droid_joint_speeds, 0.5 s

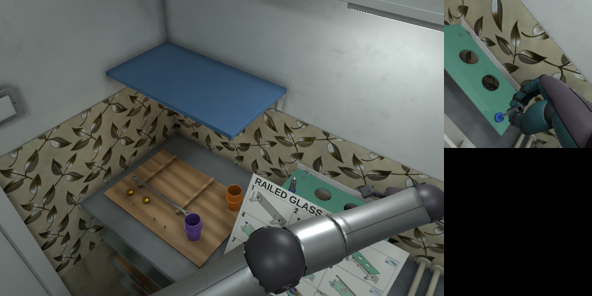R joints 38 60 14 37 18 60 -56, 711 -307 1090, 0 0 -100, 96 29 0, 9, tips 15 34 124, 24 58 125, 6 58 125, -10 43 56, -22 42 51. Torso joints 742. Base. Camera 24 -288 1834, 59 44 -68, 60 -80 0

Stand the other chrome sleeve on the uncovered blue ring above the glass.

[0.01, 0.02, 0.01, 0.07, 0.01, -0.08, -0.04, 1.00, 0.000, 0.000, 0.000, 0.000, 0.000, 0.000, 0.000, 0.000, 0.000, 0.000, 0.000, 0.000, 0.000, 0.000, 0.000, 0.000, 0.000, 0.000, 0.000]
